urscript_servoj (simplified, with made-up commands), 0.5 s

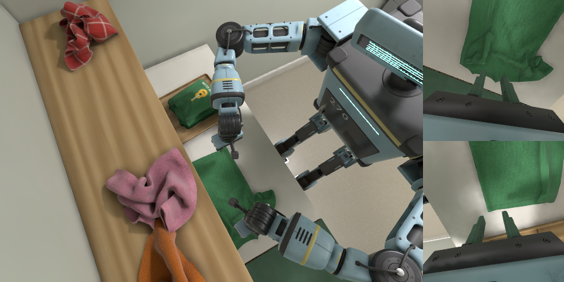R joints 101 39 -93 104 -100 82 -25, 476 -171 126, 0 1 -100, 100 0 0, 38. L joints 113 24 -108 84 -91 70 -21, 561 122 135, 9 0 -100, -99 -14 -9, 33. Torso joints 451. Base. Camera 679 77 1044, -17 -30 -94, -88 47 0
right: servoj([1.7689, 0.6787, -1.6289, 1.8074, -1.7383, 1.4285, -0.4319])
right: rq_move(167)
left: servoj([1.9808, 0.4134, -1.8933, 1.4605, -1.5823, 1.2226, -0.3729])
left: rq_move(179)
set_torso([0.451])
set_base([0.000, 0.000, 0.0000])

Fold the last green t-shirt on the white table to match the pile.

right: servoj([1.7320, 0.6805, -1.6486, 1.8164, -1.7790, 1.3984, -0.4300])
left: servoj([1.9259, 0.3533, -1.8833, 1.2737, -1.6000, 1.1734, -0.5646])
